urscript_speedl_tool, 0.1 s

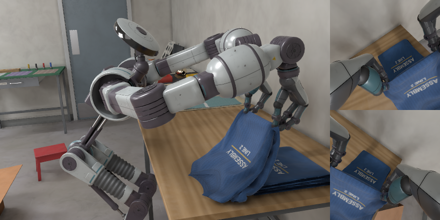R 367 369 1019, -44 90 -9, 88 45 18, 0, tips 22 45 154, 30 62 155, 9 62 155. L 317 377 1221, -45 89 -9, -87 -46 -18, 0, tips 22 -47 153, 30 -64 155, 7 -62 153. Base. Camera 608, -1 28 96, 100 5 0

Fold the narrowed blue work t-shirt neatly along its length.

speedl(in_tool([0.010, -0.172, -0.057, -0.19, 0.02, -0.01]), a=5) # right
rq_move(255) # right
set_thumb([0.000, 0.000, 0.000]) # right
set_index([0.000, 0.000, 0.000]) # right
set_middle([0.000, 0.000, 0.000]) # right
speedl(in_tool([-0.005, 0.175, -0.059, 0.10, -0.06, -0.02]), a=5) # left
rq_move(255) # left
set_thumb([0.000, 0.000, 0.000]) # left
set_index([0.000, 0.000, 0.000]) # left
set_middle([0.000, 0.000, 0.000]) # left
set_base([0.000, 0.000, 0.00])
